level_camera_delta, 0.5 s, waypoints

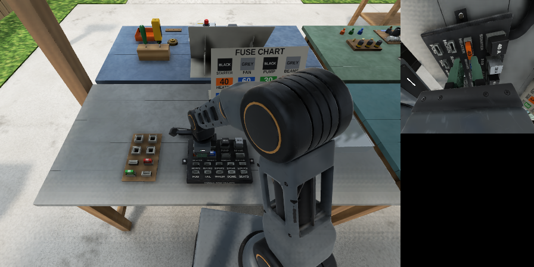R 7 614 368, 0 100 1, 1 -1 100, 19. Base. Head 8 54. Camera 703, 0 81 59, 100 0 0

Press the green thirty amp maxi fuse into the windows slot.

R298503457500500500500 B500500500 E500500
